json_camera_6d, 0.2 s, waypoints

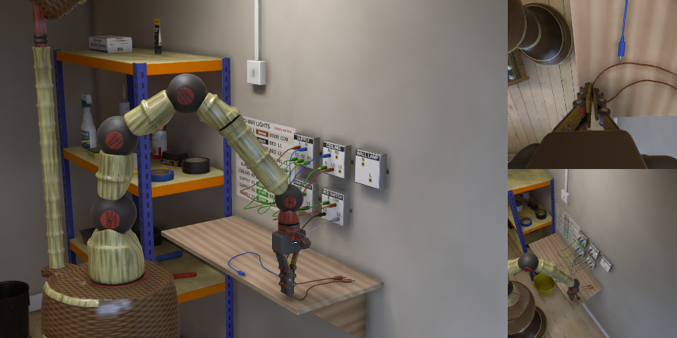R 103 353 2010, 1 97 24, 82 -14 55, 2. Base. Camera 854, 0 -97 -24
{"arm": {"position": [0.103, 0.353, 2.010], "rotation": [-0.572, -0.190, 0.798, 0.820, -0.145, 0.554], "gripper": 0.002}, "base": [0.000, 0.000, 0.000]}

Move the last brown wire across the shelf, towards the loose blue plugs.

{"arm": {"position": [0.102, 0.360, 2.010], "rotation": [-0.572, -0.188, 0.798, 0.820, -0.145, 0.554], "gripper": 0.000}, "base": [0.000, 0.000, 0.000]}
